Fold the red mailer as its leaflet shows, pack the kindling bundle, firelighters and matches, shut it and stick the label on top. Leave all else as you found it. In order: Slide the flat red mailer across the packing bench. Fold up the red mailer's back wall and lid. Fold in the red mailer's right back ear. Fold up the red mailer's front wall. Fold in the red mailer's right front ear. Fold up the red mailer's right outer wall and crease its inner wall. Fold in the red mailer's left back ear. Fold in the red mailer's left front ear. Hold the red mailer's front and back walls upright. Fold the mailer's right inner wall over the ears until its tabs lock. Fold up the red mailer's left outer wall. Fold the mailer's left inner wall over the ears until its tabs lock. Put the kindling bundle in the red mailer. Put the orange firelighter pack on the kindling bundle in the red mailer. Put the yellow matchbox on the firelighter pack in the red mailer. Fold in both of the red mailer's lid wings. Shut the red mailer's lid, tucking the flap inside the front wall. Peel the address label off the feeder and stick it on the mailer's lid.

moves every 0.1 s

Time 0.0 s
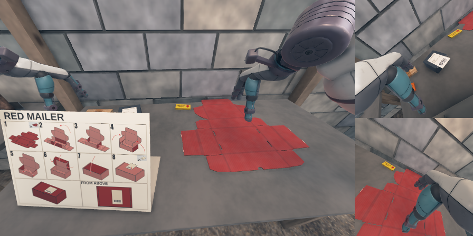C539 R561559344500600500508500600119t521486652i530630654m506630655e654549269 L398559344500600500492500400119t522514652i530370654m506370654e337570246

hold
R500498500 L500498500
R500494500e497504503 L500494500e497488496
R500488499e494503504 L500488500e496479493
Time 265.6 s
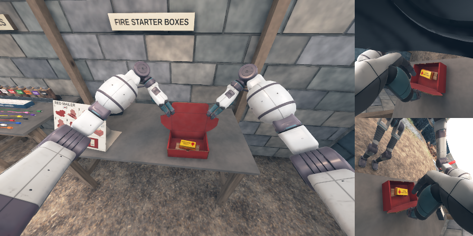C539 R555603390474593527427500431050t521523654i530593654m506593655e616592300 L483602394529593523437500578050t521477654i530407655m506407654e398587317

hold
hold
R500500500
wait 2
R497511502501500500500t500505499i500497500m500496499e505499497 L500512501502501500500t500496500i500503500m500503500
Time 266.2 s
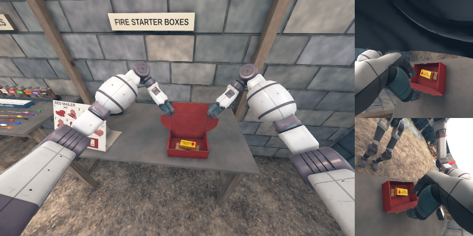C539 R555602390474593527427500431050t521523654i530593654m506593655e616592300 L483603394529593523437500578050t521477654i530407655m506407654e399587318

R494523504502500500500t500507499i500496500m500494499e507499496 L500523503503502500500t500494500i500505500m500504500
R495530507501496500500t500506500i500496500m500495500e500501500 L501530506502506500500m500504500
R497527509501491500500i500496500m500496500e491499507 L503528509501510500500t500495500i500505500m500504500
R498525510500488500500t500503500i500496500m500496500e490494510 L503526509500513500500t500495499i500505500m500504500
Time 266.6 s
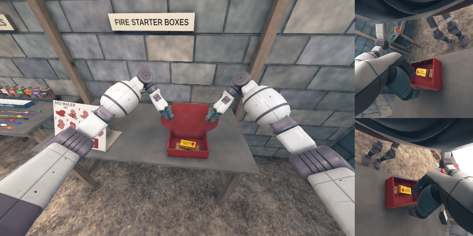C539 R553614393472592527433501425038t521529653i530588654m506587654e616591300 L484614397532592522446498584038t522471654i530413655m506412654e401590318

R498523508500489500500t500498500i500496500m500495500e493490510 L503522508499512500500t500501499i500505500m500504500
R499514504500500499500t500497500i500496500m500495500e503496500 L503514504500500501500t500503500i500505500m500504500
R497505499500514500500i500496500m500496500e512507488 L504505499501486501500i500505500m500504500
R497502493500525500500i500496500m500495500e521516476 L502502492501474500500i500505500m500504500e473514480
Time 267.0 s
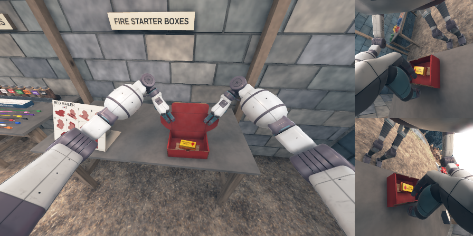C539 R552620394474593528428501430035t521527653i530583654m506581654e616590300 L485620398530592524441498580034t521473653i530419655m506417654e403592317

R496499490501531500500i500496500m500495500e522523469 L502499490500467499500i500505500m500504500
R496499490501532501500i500496500m500495500e521524467 L501499489500466498500i500505500m500504500
R495501491500531502500i500496500m500495500 L503500489500468498500i500505500m500499500
R494500493500531501500i500496500m499500500 L505499491501468498500i500505500m500499500
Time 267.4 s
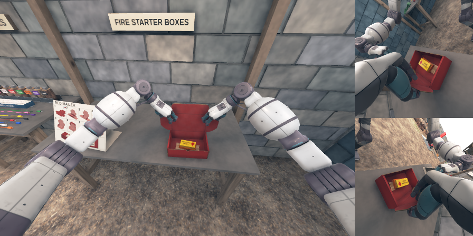C539 R551620391489592537405501469032t520525653i530578654m506577655e625599289 L486620394516592535410499544031t520474653i530425655m506418655e391598308

R493500493501532501500i500496500m500500499 L507499492501467498500t501499500i500505500
R491499494501533501500i500496500 L508499492501466498500i500505500
R491499495501532502500i500496500 L509499493501467498500i500505500
R489499495501523501500i500496500 L510499494501476498500i500506500
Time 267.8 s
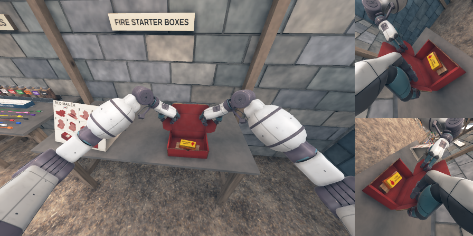C539 R548620389506592538401500514029t520525653i530573654m506577654e630603281 L488620392499592539400500498028t520474653i530431655m506418654e385602301

R489499496501514501500i500495500m500501501 L510500495501487499500t501496500i500502500
R490499498501509501500i500495500 L509500497500492499500t502490499i500503499m500501500
R491500499501507501500i500495500 L509500498500493499500t502484497i500506497m500503499
R492499500501504500500i500495500 L508499498t502481496i500508496m500504499
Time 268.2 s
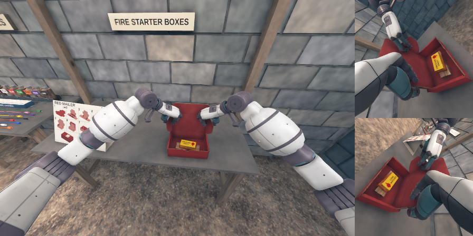C539 R545620388510592538403499526029t520524654i530567655m506578655e629605279 L492620390495592539401501486017t521466653i530437653m506421654e387604300

R493499500t501509499i500499499m500498499 L508499498500499500500m500503499
R494500500t502515498i500496498m500496499 L506499499t501487497i500506498m500505499
R494501498501500500500t502521496i500493496m500494498 L505501497502500500500
R495505489509500499500t502518496 L502505489510500500500i499505499
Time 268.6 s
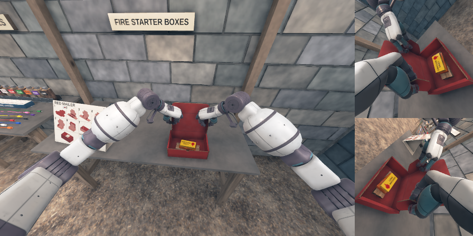C539 R543620387511591540404500527011t521536652i530561652m506574653e628606279 L494620390495591541401501486006t522460652i530441652m506426653e388605300

R497510480518500499500t502515497i500493498m500495499 L500510479518500499500t501489498i499506499m500503500
R497512475521500499500 L499513475520500498500t501489497
R497512477521500499500i499495499m500497499 L499514477520501498500t501488497i500507498m500503500
R498514481520500499500t501510497i499493498m500497499 L499515482520501499500t502487497i500508497m500503500
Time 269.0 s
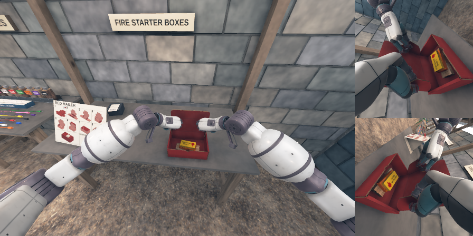C539 R542624380512576564404493526004t521540652i529559652m506570652e635613264 L493624382497576565401507487004t521460652i529442653m506429653e380613288

R498516483519500498500t502511497m500497499 L499517483519500499500i500508497
R498517483519500498500t502512497i500493498m500497500 L500519483519500499500t502486496m500502500
R498518484519500499500 L500520484519501499500i499508497
R499518486519500499500t502513497i500493498m500498501 L499520486519501499500
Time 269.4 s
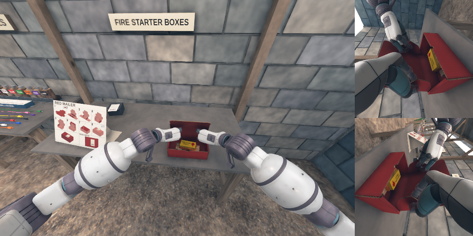C539 R542630373513556582404488524002t521540652i529558653m506566652e637622246 L493630376498556583401512489003t521460652i529442653m506431653e376622271

R499518489518500498500t502514497i500492497m500498500 L499519488518500499500
R498520490518500498500t502515497m500498500 L500521489519500499500
R498521490519500498500i499492497m500498500 L500522489519500499500
R499521491518500498500t502516496 L500521490518500499500
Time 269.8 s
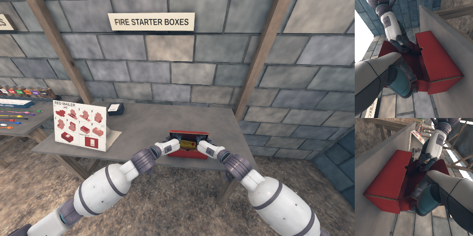C539 R541636370513536592403484520001t521540653i530558653m506564652e631633228 L493636372498536593402516492003t521460653i529442653m506431653e379635252

R499518493516500498500i499491496 L500518492516500500500
R499514495512500499500 L501515494512500500500
R499511497509500499500 L501512496509500500500
R499506498 L501507498
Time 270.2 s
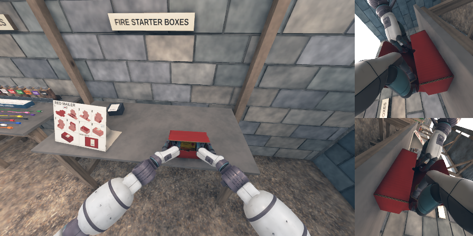C539 R541642368513517598403482516000t521540653i530558653m506564653e623641217 L493642370499517598402518496003t521460653i529442653m506431653e386644237

hold
hold
hold
Rt501508498i499495498 Lt501493498i500504498
Rt500499500i500499500 L500501500t499500500i500501500
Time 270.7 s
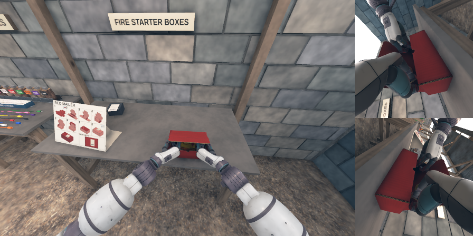C539 R541642368514517598403482516000t521540653i530558653m506564653e622642216 L493642370499517599402518496003t521460653i529442653m506431653e387645235

Ri500501500m500501500 Lt500501500i500499500m500499500
hold
Rt501501500i500502500m500502500 Lt501500499i500498500m500498500
Rt501500499i500502500m500502500 Lm500498500
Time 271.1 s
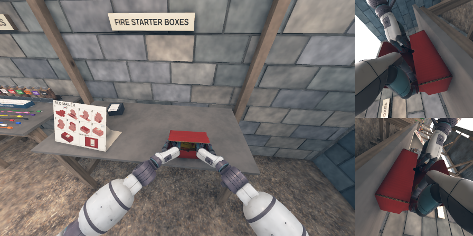C539 R541642368514517598403483516004t520537653i530559653m506565652e622642216 L493642370499517599402518496007t520463653i529441653m506430653e387645235

Rt501497499i500506500m500506500 Lt501503500i500494501m500495501
Rt501493499i500516502m500512501 Lt501507500i500487501m500490501
Rt502490500i500520502m500515502 Lt502511500i500483501m500487501
Rt502488500i500517501m500515502 Lt502513500i500482501m500486501
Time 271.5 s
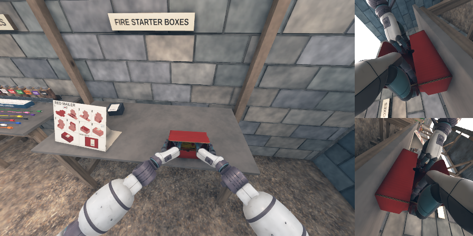C539 R541642368514517598403483516025t520529653i530572655m506576653e622642216 L493642370499517599402518496025t521471653i529430654m506420654e387645235

Rt502486500i500517500m500514501 Lt502513500i501481501m500487501
Rt500490500i500515500m500513500 Lt500508500i501483500m500490500
Rt500492500i500515500m500512500 Lt499502500m500495500
Rt499494500i500511500m500510500 Lt499498500
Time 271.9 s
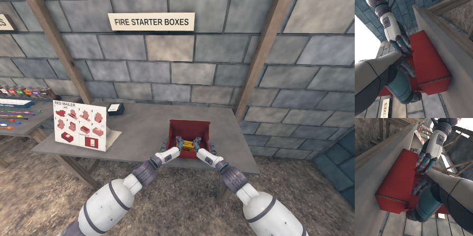C539 R541642368514517598403483517056t522516653i530592655m506593654e622642216 L493642370499517599402518496054t522482653i530409654m506407654e387645235

Rt500497500i500507500 Lt499497500
Rt500499500 Lt500497500
Rt500502500 Lt500497500
hold
Rt500503500
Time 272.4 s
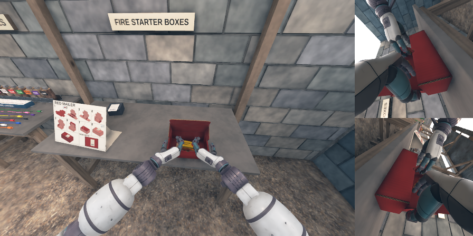C539 R541642368514517598403483517064t521514653i530599655m506599654e622642216 L493642370499517599402518496050t521478653i530407654m506407654e387645235

hold
R502499493 L498499493
R504497481 L493497481
R509492469499502501500 L484494469498500500500
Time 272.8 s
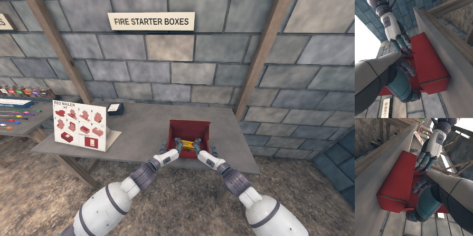C539 R542642364514517598403483517062t522516653i530599655m506599654e623641212 L491642366499517599402518496050t521478653i530407654m506407654e386644232

R517485462497504504500 L474490463494500499500
R523477468493507509500 L467489468486501497500e452465489
R525470483488512513500 L464490480478501495500e445454508
R525465496484516516500 L464492491472502495500e445445522
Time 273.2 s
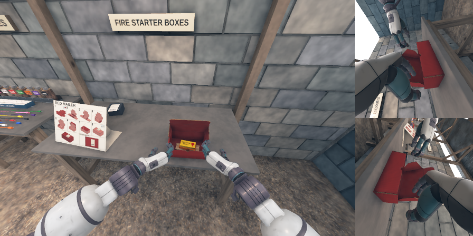C539 R553631352522533592409472532062t522516653i530599655m506599654e624640200 L477638353502540591403521492050t521478653i530407654m506407654e367631228

R523463502482517518500 L465495495469502495500
R520460504482517518500 L467496496469502495500
R513461507483516517500e469521545 L470502497471501495500
R506460511485515516500e465520560 L472506500472501495500
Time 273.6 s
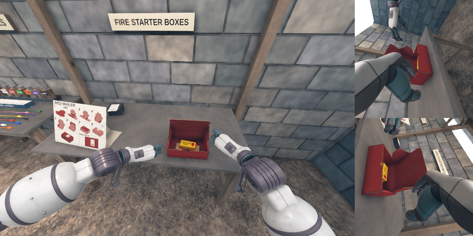C539 R560616353530561574428463559062t522516653i530599655m506599654e615646210 L464640349508574567404524485050t521478653i530407654m506407654e346602240

R500459515485515516500e465513573 L475511502473501495500
R495457519485515516500e464504585 L476515505473501495500
R491456522485514515500e461495593 L478520506473501495500e498483517
R483458524485514515500 L478523506472502495500e507508512
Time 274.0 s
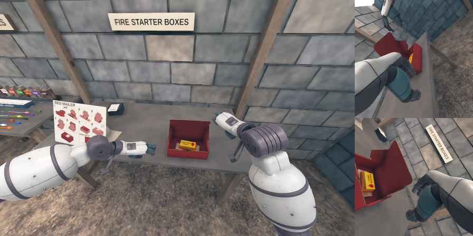C539 R559602358527579555448464578062t521516653i530599655m506599654e600649243 L456647348514591538405524478050t521478653i530407654m506407654e341586249

R473461526485514515500 L478525505471502494500e513521511
R461468527486512514500e459472581 L482521504475501495500
R453479525489510510500e475470563 L491510503486501497500
R450489522492508507500e490470547 L498502501
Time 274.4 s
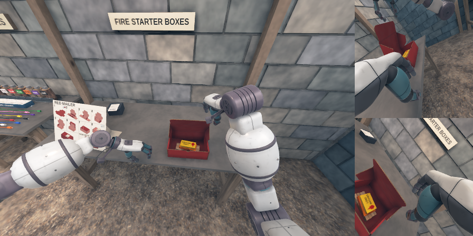C539 R540589369518593531471475592062t521516653i530599655m506599654e583638276 L450655348522597506406523473050t521478653i530407654m506407654e345593252

R449495519494506507500e500470539
R448497519495505507500e505468536
R447499520495505506500e503466535
R451499520495504506500e501465533
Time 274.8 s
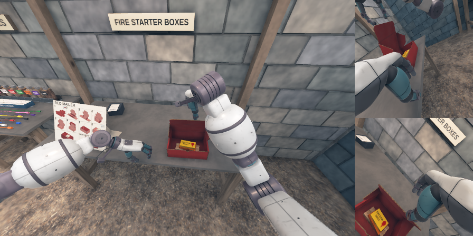C539 R518588377513597522482481596062t521516653i530599655m506599654e582624294 L449655349522597506406522473050t521478653i530407654m506407654e345593253

R458500517496503506500e501469527
R471500511497502505500e502477519
R486499505e502489508
R497500501
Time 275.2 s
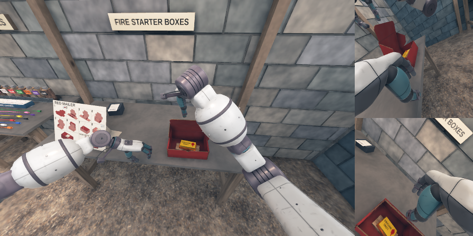C539 R507588380509598518485484598062t521516653i530599655m506599654e582613303 L449655348522597506406522473050t521478653i530407654m506407654e345593253

hold
hold
hold
Lt504498501i500496501m500499500
Lt531484500i501481500m500488503
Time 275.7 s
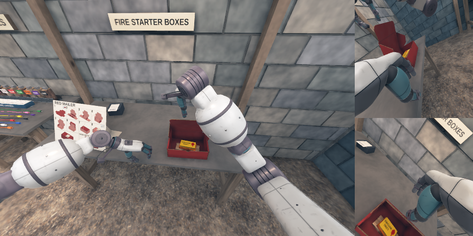C539 R507588380508598518485484597062t521516653i530599655m506599654e583614302 L449655348522597506406523473050t521478653i530407654m506407654e345593253

Lt558458486i504445488m499461503
Lt562433465i506434476m500431492
Lt533421447i506444472m500421471
Lt492429448m501451476
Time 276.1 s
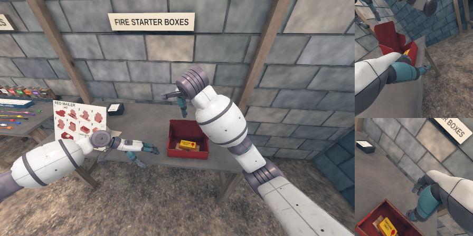C539 R507588380508598518485483597062t521516653i530599655m506599654e583614302 L449655348522597506406523473058t588428633i535347640m506353655e345593253

Lt481457467i502488490m501479484
Lt486481485i501492491m500490490
Lt494495496m500492492
L506500500t497499500
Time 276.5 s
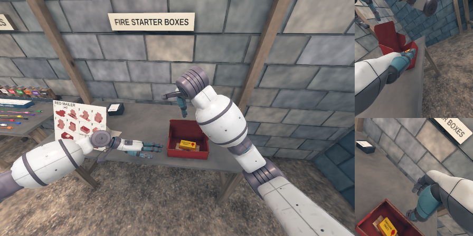C539 R507588380508598518485483597062t521516653i530599655m506599654e583614302 L449655348522597506406523473033t575372590i538324621m506313628e345593253

L518502500t498500502i500498498
R501506505 L527504500
R501517516 L529504502
R501525519 L524505506
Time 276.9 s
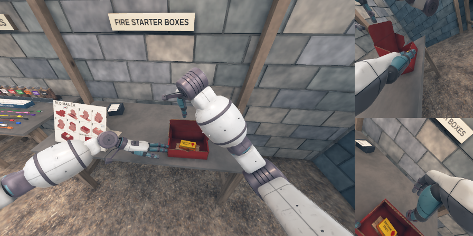C539 R508591383508598518485484597062t521516653i530599655m506599654e583615302 L459656349522597506406522473035t573372592i538322619m506311626e349599257

R500527509 L515506513t501500500
R499525495 L506507516
R499521483501501500500 L501508512t499500500
R498518477 L499511507t496499500
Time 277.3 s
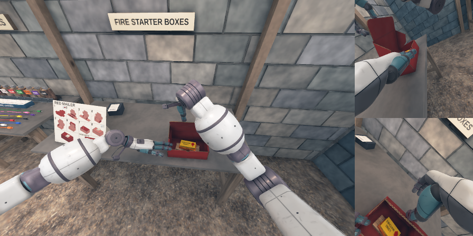C539 R507602383508598518485483598062t521517653i530599655m506599654e584620296 L463659354522597505406522473036t576373591i538322619m506311626e354604261

R498517475 L499513503
R498517476t500500501 L498513501t494497500
R498519477e508513485 L499510500t497498500i499503504
R499520480 Lt497499500i498505506
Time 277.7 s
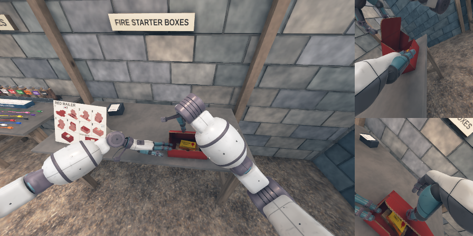C539 R507609373508598519486482597060t521519653i530599655m506599654e587627289 L463662356524597507407525474037t572371591i539318614m507309623e355606261

R499522484t500497500 Lt501501500
R499525488 Lm499502503
R499530492t501493500 Li498507508m498502503
R500531497t501491501 Lt497499500i498507509
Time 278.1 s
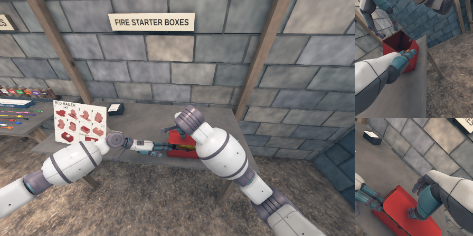C539 R506618367508598518486483598057t521522653i530599655m506599654e589632283 L463662355525597507407526474038t574373591i538319614m507309624e355606260

R501530503t501491501 Li498507509
R501524506t501493500 Lt501500500i498508509m499502503
R500514505 Lt501500500i498509510
Rt501498500 Lt499500500i498510511m499501501
